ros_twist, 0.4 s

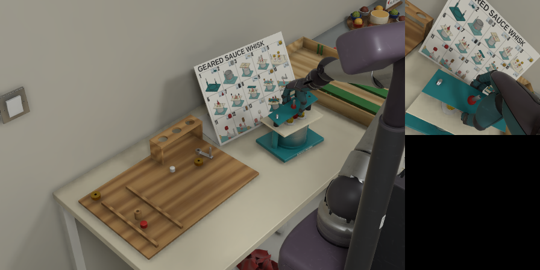R 520 -395 153, 1 1 -100, 99 -15 1, 39, tips 15 16 124, 24 73 125, 6 67 124, -11 43 56, -22 42 50. Base. Camera -365 906 1248, 57 -55 -62, -70 -71 -1

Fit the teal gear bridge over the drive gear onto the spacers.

twist: {linear: {x: 0.000, y: 0.000, z: -0.015}, angular: {x: 0.00, y: 0.00, z: 0.00}}
gripper: {position: 0.023}
thumb: {thumb_x: 0.003, thumb_y: 0.002, thumb_z: 0.000}
index: {index_x: 0.000, index_y: 0.000, index_z: 0.000}
middle: {middle_x: 0.000, middle_y: 0.000, middle_z: 0.000}
ring: {ring_x: 0.000, ring_y: 0.000, ring_z: 0.000}
little: {little_x: 0.000, little_y: 0.000, little_z: 0.000}
cmd_vel: {linear: {x: 0.000, y: 0.000}, angular: {z: 0.000}}
